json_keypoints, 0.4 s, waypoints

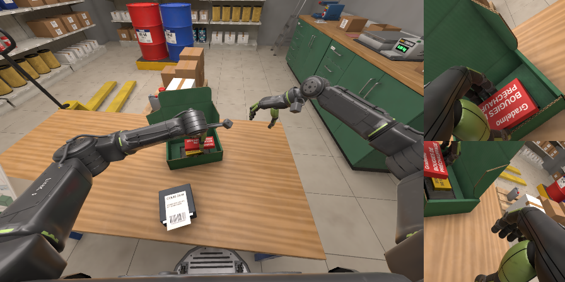R 588 -221 997, 5 8 -100, 58 81 10, 69, tips 15 5 124, 21 89 126, 4 89 126, -13 90 122, -28 91 109. L 524 36 939, -1 0 -100, -99 -10 1, 50, tips 14 -13 124, 21 -78 125, 4 -78 125, -12 -77 121, -28 -74 109. Base. Head -1 48. Camera 103 -3 1415, 67 -1 -74, -2 -100 0
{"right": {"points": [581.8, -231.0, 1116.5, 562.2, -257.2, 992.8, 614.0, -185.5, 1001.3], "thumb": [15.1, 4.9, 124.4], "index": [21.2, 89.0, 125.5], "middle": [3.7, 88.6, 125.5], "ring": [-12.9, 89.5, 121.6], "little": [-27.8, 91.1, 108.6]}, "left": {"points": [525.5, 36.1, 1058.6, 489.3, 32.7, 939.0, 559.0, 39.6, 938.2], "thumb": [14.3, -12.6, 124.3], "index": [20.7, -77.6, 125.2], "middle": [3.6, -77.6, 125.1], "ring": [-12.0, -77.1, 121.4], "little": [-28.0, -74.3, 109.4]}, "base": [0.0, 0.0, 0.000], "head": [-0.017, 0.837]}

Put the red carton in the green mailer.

{"right": {"points": [581.9, -230.8, 1116.4, 562.2, -257.1, 992.8, 614.0, -185.4, 1001.2], "thumb": [15.3, 4.2, 124.5], "middle": [3.7, 89.4, 125.5], "ring": [-13.0, 89.7, 121.6], "little": [-27.3, 90.6, 108.3]}, "left": {"points": [568.4, 70.9, 1002.5, 540.7, 65.3, 882.6, 594.9, 76.1, 882.3], "thumb": [14.2, -30.9, 121.5], "index": [21.2, -67.1, 124.3], "middle": [3.9, -71.9, 124.4], "ring": [-11.7, -74.5, 120.9], "little": [-27.9, -74.1, 109.4]}, "base": [0.0, -0.1, 0.000]}
